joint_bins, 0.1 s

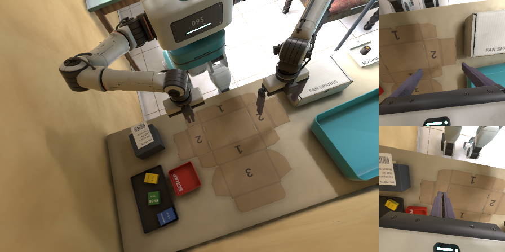R joints 120 39 -108 107 -68 85 -115, 424 -165 139, 0 0 -100, 3 100 0, 5. L joints 125 30 -122 94 114 -73 52, 508 160 135, 12 0 -99, 3 100 1, 128. Torso joints 294. Base. Camera 753 -166 846, -39 -2 -92, 35 92 -17

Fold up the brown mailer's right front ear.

123 129 124 129 123 123 129 15 124 121 127 133 122 137 140 255 128 128 128 128
